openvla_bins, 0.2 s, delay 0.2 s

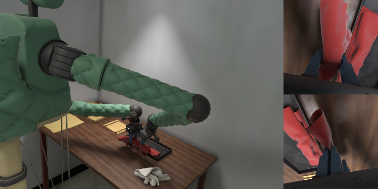R 2 313 1574, -36 75 55, -66 21 -72, 3. L -59 302 1628, -9 93 35, 66 -21 72, 36. Base. Camera 957, 9 -93 -35

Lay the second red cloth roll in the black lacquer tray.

136 128 135 128 128 128 8 136 128 135 128 128 128 80 128 128 128
